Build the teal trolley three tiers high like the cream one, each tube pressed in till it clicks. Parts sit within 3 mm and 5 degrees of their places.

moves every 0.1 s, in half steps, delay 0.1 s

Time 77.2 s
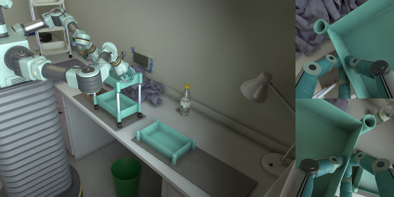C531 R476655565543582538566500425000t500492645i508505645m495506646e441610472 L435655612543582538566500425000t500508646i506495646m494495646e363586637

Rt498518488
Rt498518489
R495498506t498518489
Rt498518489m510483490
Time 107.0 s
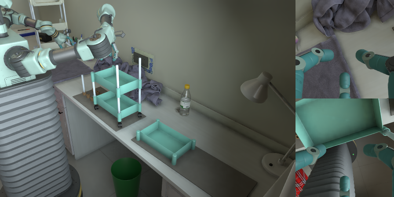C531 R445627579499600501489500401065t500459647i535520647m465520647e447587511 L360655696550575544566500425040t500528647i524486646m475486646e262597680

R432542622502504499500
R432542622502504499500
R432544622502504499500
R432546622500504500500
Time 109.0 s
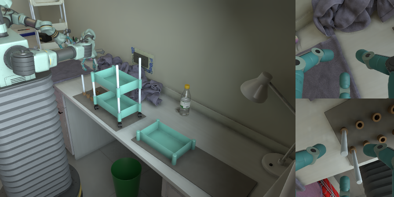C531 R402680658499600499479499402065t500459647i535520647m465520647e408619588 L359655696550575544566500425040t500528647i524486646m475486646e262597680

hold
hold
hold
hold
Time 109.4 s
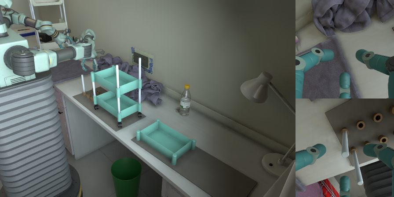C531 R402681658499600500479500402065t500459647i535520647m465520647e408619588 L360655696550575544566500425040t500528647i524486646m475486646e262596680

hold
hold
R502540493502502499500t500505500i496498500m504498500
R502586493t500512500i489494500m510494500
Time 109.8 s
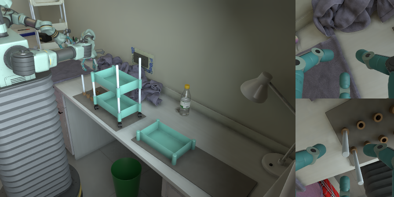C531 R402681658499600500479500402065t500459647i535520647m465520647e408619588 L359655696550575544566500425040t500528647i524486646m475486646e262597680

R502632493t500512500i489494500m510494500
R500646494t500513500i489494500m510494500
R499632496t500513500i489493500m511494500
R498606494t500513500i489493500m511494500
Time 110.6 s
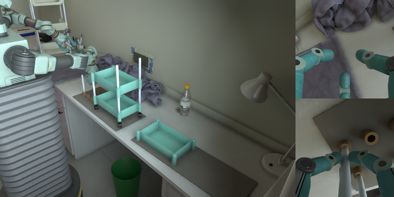C531 R402709658500600501478500402013t500486647i513507647m487507647e401636588 L359655696550575544566500425040t500528647i524486646m475486646e262596680

R500496494t500510496i488493494m509495494
Rt500515492i482489488m517490489
Rt500515492i481489488m517490489
R498496494t500513493i483490489m515491490
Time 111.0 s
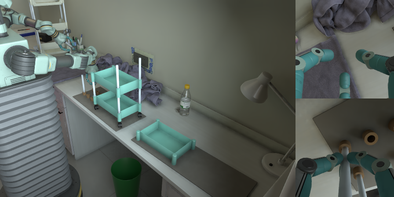C531 R402709658500600500478500402008t500489647i511506647m489506646e401636588 L360655696550575544566500425040t500528647i524486646m475486646e262597680

Ri484491490m514492491
Rt500510495i487493492m511494493
Rt500508496i490494494m509495495
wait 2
Rm509495495
hold
Re490508503
R498496492
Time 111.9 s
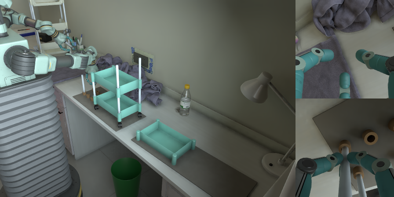C531 R402709658500600500478500402009t500488647i511506647m489506646e401636588 L359655696550575544566500425040t500528647i524486646m475486646e262597680

hold
hold
hold
hold
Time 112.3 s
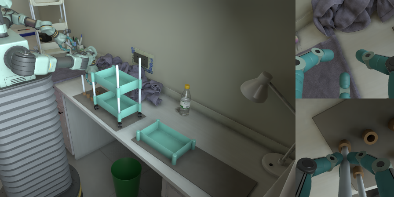C531 R402709658500600501478500402009t500488647i511506647m489506646e402638588 L359655696550575544566500425040t500528647i524486646m475486646e262597680

hold
Ri489495494m508496496
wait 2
Rt500509495i488494493m509496495
Rt500510494i487493492m511495494
Rt500512494i486493491m512494493
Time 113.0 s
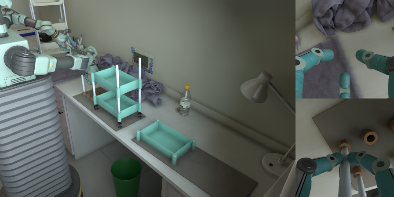C531 R402709658500600501478501402008t500489646i511506647m489506646e402638588 L359655696550575544566500425040t500528647i524486646m475486646e262597680

Ri485492491m513494493
Rt500514493i483491489m515492491
Rt500513493i484492490m513493492
Rt500514492i483491489m514493491
hold
R500480494m514493492
R500450494
R503412491
R511378486t500510495i488494493m510496495
R526362474499498498500
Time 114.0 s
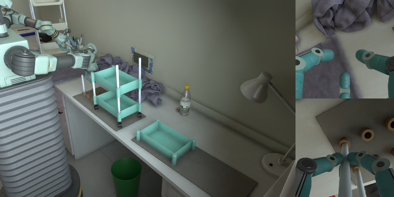C531 R402700658500600501478501402008t500489646i511507647m489506646e406632586 L359655696550575544566500425040t500528647i524486646m475486646e262597680

R543358462500496500500
R560362449500494500500
R568368442498492501500t499511494i486492491m511494493
R574370439498492501500t499509495i487493492m509495494
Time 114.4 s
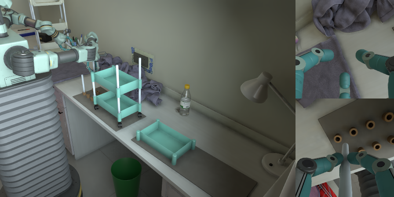C531 R409681653500600501480501402008t500489646i511507647m489507646e415622583 L359655696550575544566500425040t500528647i524486646m475486646e262597680

R574372439498492501500m509495495e552422451
R575372438498492501500m510495495
R575372438500492500500t499510495i486492492m512494494
R575372438500492500500t499511494i486492491
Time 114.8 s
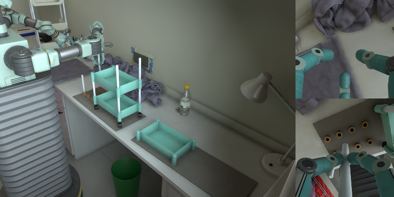C531 R421661644500600500484500401009t500489646i510507647m489507646e425609574 L360655696550575544566500425040t500528647i524486646m475486646e262597680

R575372436500492500500
R579378435498492501500t499510495
R585390429498492501500
R586422431500492500500
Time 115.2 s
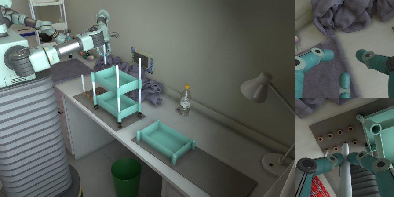C531 R433642635500600500489500401008t500489646i510507647m489507646e431595565 L359655696550575544566500425040t500528647i524486646m475486646e262597680

R579466435
R560498449500496500500t499510495i487493492m510495494
hold
R516506483
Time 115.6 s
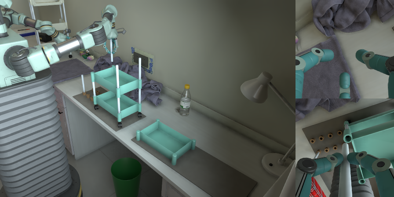C531 R446636625500600500492500400008t500489646i511507647m489507646e435589556 L360655695550575544566500425040t500528647i524486646m475486646e262597680

hold
hold
hold
R498520499502500499500
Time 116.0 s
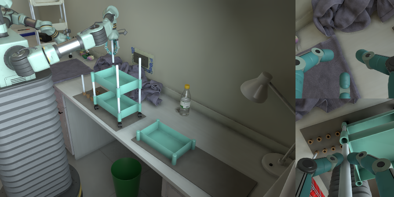C531 R446637625500600500492500400008t500489646i510507647m489507646e436589555 L359655696550575544566500425040t500528647i524486646m475486646e261597680

R498540501504500499500
R496548501
R498540499
R498524499
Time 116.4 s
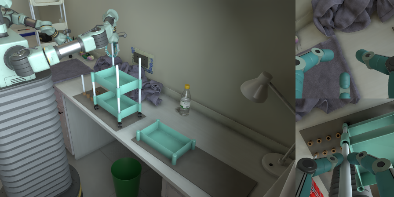C531 R446642625501600501492501400008t500489646i510507647m489507646e437593555 L360655696550575544566500425040t500528647i524486646m475486646e262597680

Re500518506
R499502496
hold
hold
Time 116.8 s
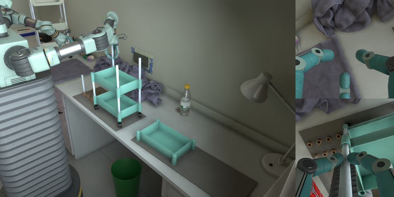C531 R446645625501600501492501400008t500489646i510507647m489507646e437595555 L359655696550575544566500425040t500528647i524486646m475486646e261597680

hold
R499512496
R499526496
R498538494
R498538494
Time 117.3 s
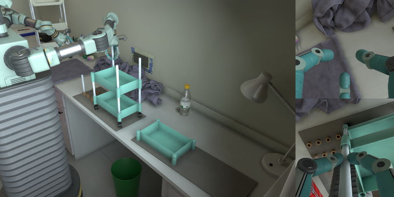C531 R446647625501600501492501400008t500489646i510507647m489507646e438597555 L359655696550575544566500425040t500528647i524486646m475486646e261597680

R499532496
R499526496
R499526496t499511494i484491490m512494494
R501528496t499513493i482490488m515493492
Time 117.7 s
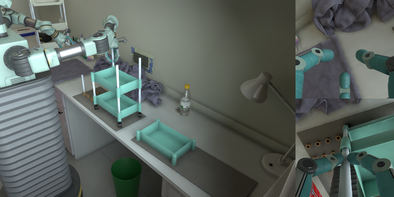C531 R446650625501600502492502400008t500489646i510507646m489507646e439600554 L359654695550574544566500425040t500528647i524486646m475486646e262597680

R501528498t500515492i481488487m518489488
hold
Rt500515492
hold
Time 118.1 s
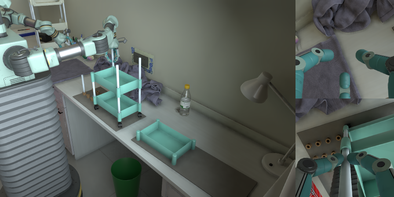C531 R446650625501600502492502400007t500490646i510507646m489507645e438600554 L359655695550575544566500425040t500528647i524486646m475486646e262597680

Rm518489488
hold
R501518496t500508496i490494494m510494495
R501502496t500499500i499500500m501500500
R501488496t500498500i501501500m499501500
R501478496t500497500i502501500m498501500
R501458496t500497499i503502499m497502499
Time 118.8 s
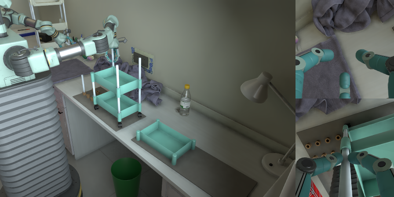C531 R446650626501600501492501400012t500487646i512508647m487508646e438599555 L360655696550575544566500425040t500528647i524486646m475486646e262597680

R498434494t500492500i507504500m493504500
R496404495t500484500i514507500m485508500
R496380495t500477501i520510501m480511501
R496370495t500479500i518509500
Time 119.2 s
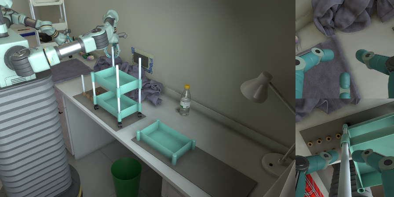C531 R446640625501600501492501400033t500476646i520512646m478513646e437594555 L359655696550575544566500425040t500528647i524486646m475486646e261597680

R499374496t500487500
R485392500
R463416509500502500500m498501500e461452530
R428442519e466472533
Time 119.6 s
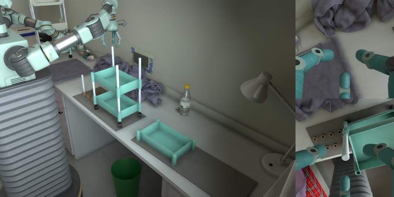C531 R445620626501600501492501400065t500459646i535520647m465520647e430578557 L359655696550575544566500425040t500528647i524486646m475486646e261597680

R396470531500504500500
R381506535500506500500
R381546535498508501500
R395582531498508501500
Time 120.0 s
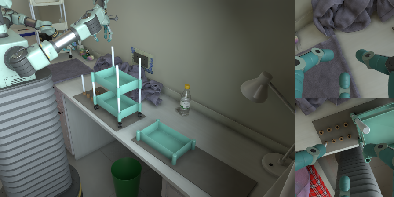C531 R430617631501600501490501401065t500459646i535520647m465520647e427577561 L359655696550575544566500425040t500528647i524486646m475486646e261597680

R408606527
R418618524501506502500
R421622521501506502500e501600537
R421624521501506502500e492602544
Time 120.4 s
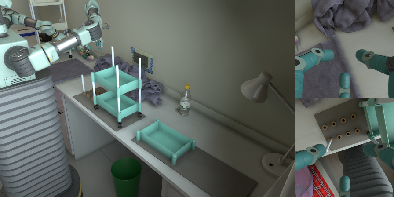C531 R416633635501600500486500401065t500459646i535520647m465520647e427587566 L360655696550575544566500425040t500528647i524486646m475486646e262597680

R421624521500506500500e485600542
R421624523500506500500e478600540
R421624523500506500500
R423624523501506502500
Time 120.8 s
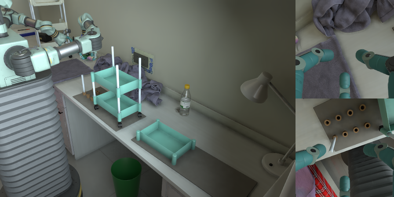C531 R402656640501600500482500402065t500459646i535520647m465520647e425606574 L359655696550575544566500425040t500528647i524486646m475486646e262597680

R423624523501506502500
R427616522500506500500
R434604517500506500500
R450576513
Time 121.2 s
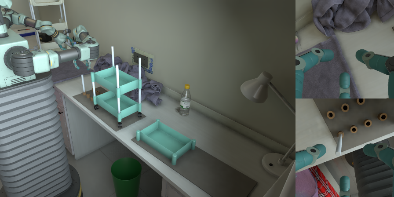C531 R392672643500600499480499402065t500459646i535520647m465520647e421617578 L359655696550575544566500425040t500528647i524486646m475486646e262597680

R470544505
R487518500
R497504497
hold
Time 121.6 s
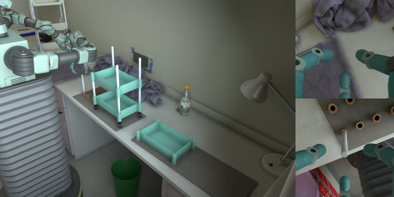C531 R387680645500600499478499402065t500459646i535520647m465520647e417623581 L359655696550575544566500425040t500528647i524486646m475486646e262597680

hold
hold
hold
R499498498
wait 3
R499542498t500508500i493496500m507496500
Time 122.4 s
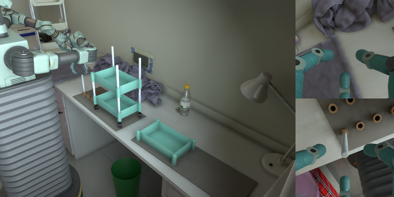C531 R387681645500600500478500402065t500459646i535520647m465520647e417624581 L359655696550575544566500425040t500528647i524486646m475486646e262597680

R499588498502500499500t500512500i490494500m510494500e484568496
R499632498t500512500i490494500m510494500e475596493
R501644498t500512500i490494500m511494500
R501630496t500512500i490494500m511494500e473576493
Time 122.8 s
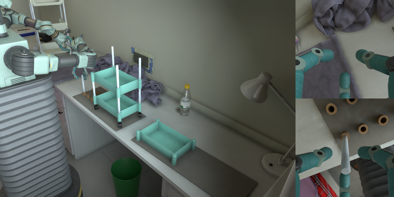C531 R387694645500600500478500402044t500471646i527515647m474515647e415631580 L359655696550575544566500425040t500528647i524486646m475486646e262597680

R501606496t500512500i489494500m511494500e476554497
R499566496t500512500i489494500m511494500
R499530496t500501499i496498499m503498499
R497504497t500508496i489494494m511493494
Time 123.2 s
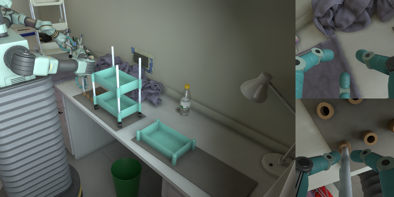C531 R387710645500600500478500402015t500486646i514508647m487508647e412641579 L359655696550575544566500425040t500528647i524486646m475486646e262597680

R501498496t500503500i497498500m503498500
R501498496t500507498i492495496m509495496
Rt500514492i480489487m521489486
Rt500523483i469483473m532482472
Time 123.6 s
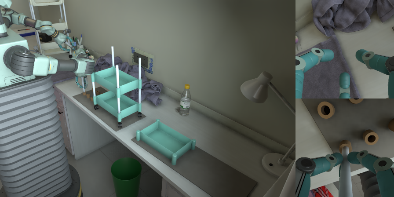C531 R387709645500600500478500402009t500488645i512506646m489506646e412641579 L359655696550575544566500425040t500528647i524486646m475486646e262597680

Rt500523484i469483473m532482472
hold
hold
R499466496
R501434496
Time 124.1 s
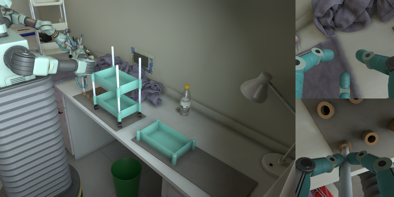C531 R387710645500600500478500402007t500490644i511506645m490505645e412641579 L359655696550575544566500425040t500528647i524486646m475486646e262597680

R505390490
R512366478
R523358458500498500500
R534360438500494500500
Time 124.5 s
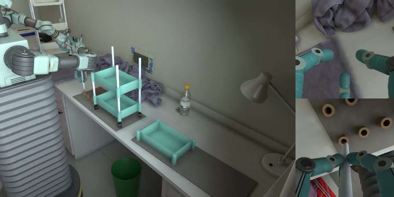C531 R388694644500600501478501402007t500490644i511506645m490505645e416633579 L359655696550575544566500425040t500528647i524486646m475486646e262597680

R544366424498492501500
R548370417499492502500e567422438
R550372414498492501500
R547374413498492501500
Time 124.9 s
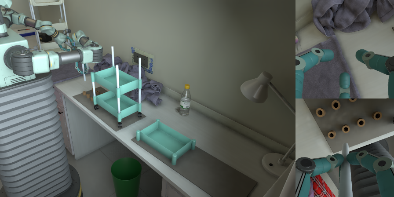C531 R395674633500600501482501402007t500490644i511506645m490505645e427619572 L360655696550575544566500425040t500528647i524486646m475486646e262597680

R547374413
R548374415500494500500
R550372414500492500500
R549374412500492500500
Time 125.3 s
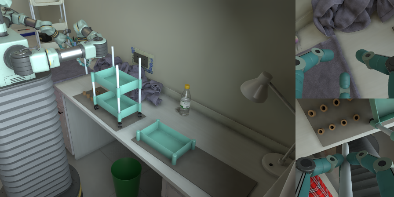C531 R403652619500600501486501401007t500490644i511506645m490505645e437603557 L359655696550575544566500425040t500528647i524486646m475486646e262596680

R554384407498492501500
R556402402498492501500
R554442407i469485474m531484472e528468406
R547482419
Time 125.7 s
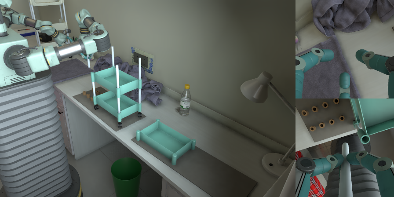C531 R412636605500600501490501400007t500490644i511506645m490506645e442591542 L359655696550575544566500425040t500528647i524486646m475486646e262596680

R529506443498496501500
hold
R505502488
R501500496
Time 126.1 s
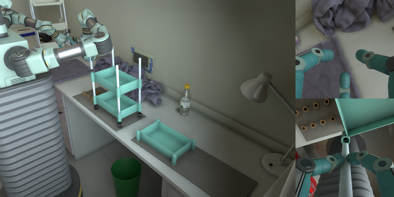C531 R416637598500600500492500400007t500490644i511506645m490506645e445593536 L360655695550575544566500425040t500528647i524486646m475486646e261597680

hold
hold
hold
hold
R501498496
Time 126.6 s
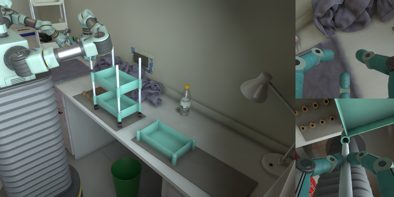C531 R416637598500600500492500400007t500490644i511506645m490506645e445593536 L359655696550575544566500425040t500528647i524486646m475486646e261597680

hold
hold
R501520496
R501540496502500501500
R501548496
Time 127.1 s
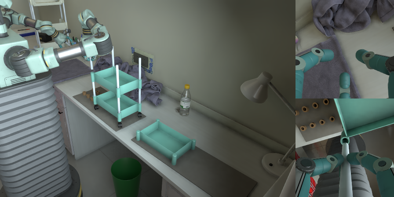C531 R416638598500600500492500400007t500490644i511506645m490506645e445593535 L359655696550575544566500425040t500528647i524486646m475486646e261597680

R499542496
R499524498
hold
hold
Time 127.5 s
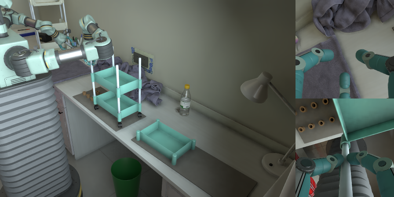C531 R416645598499600501492500400007t500490644i511506645m490506645e446598535 L360655696550575544566500425040t500528647i524486646m475486646e261597680

hold
hold
R499512496
R499526496
R499536496
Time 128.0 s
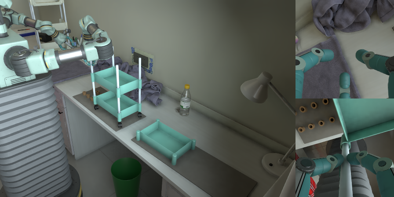C531 R416646598499600501492500400007t500490644i511506645m490506645e446599535 L359655696550575544566500425040t500528647i524486646m475486646e261597680

R499538498
R499532498
R499528498
R501530496t500521486i468485474m532484472
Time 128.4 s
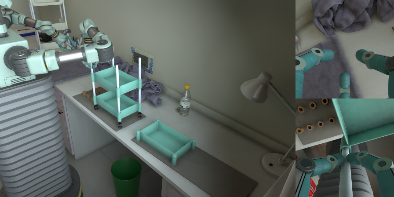C531 R416650598499600501492501400006t500490644i511506645m490506645e446602535 L359655696550575544566500425040t500528647i524486646m475486646e262597680

R503532495t500522485i470483475m530483474
hold
hold
R503530495
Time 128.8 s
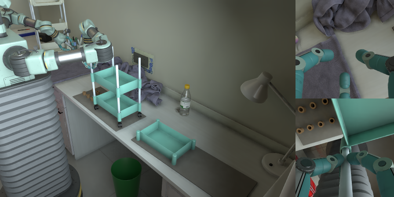C531 R416650598500600501492501400006t500490644i511506644m490506645e446602535 L359655695550574544566500425040t500528647i524486646m475486646e262597680

hold
hold
hold
R501512496t500513493i482490488m519489488 L517490487
R501494496t500501499i498499499m502499499 L532480476
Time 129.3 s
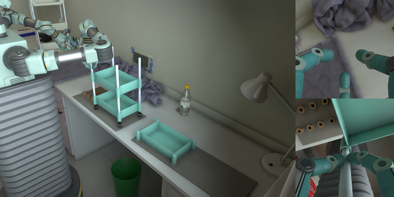C531 R416650598500600501492501400006t500490644i511506645m490506645e446602535 L359655695550575544566500425040t500528647i524486646m475486646e262597680

R501482496t500499500i501501500m499501500 L555468459
R501470496500500500500t500498500i502501500m498501500 L570458446
R499446496t500497499i502502499m498501499 L577450437
R496422495t500492500i506504500m494504500 L580448432e608444499
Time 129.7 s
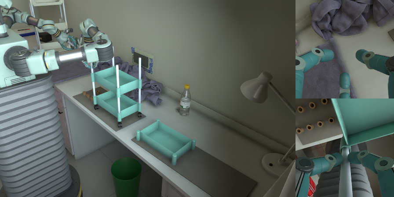C531 R417648598499600500492500400012t500487645i513507645m487507646e446600535 L368651690550575544566500425040t500528647i524486646m475486646e273592681

R496394495t500487501i510506501m488507500 L582446432500500500500
R497378497t500488502m490506501e483422505 L584448431
R499374496t500492502i507504502e478418504 L584448433
R501384498e478424502 L584450433498500501500
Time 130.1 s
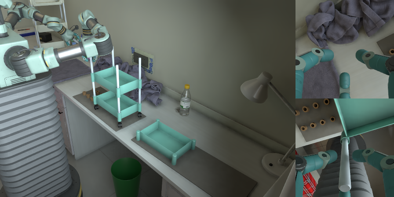C531 R416635598500600500492500400032t500476645i521512646m478512646e445591535 L379644682550575544566500425040t500528647i524486646m475486646e285585681

R511404495501498498500t500498501e480432496 L584450433
R522424491502494493500e482442489 L584450433
R550446485504484484500e490454472 L584448431501500502500
R577462479508474477500 L584448433
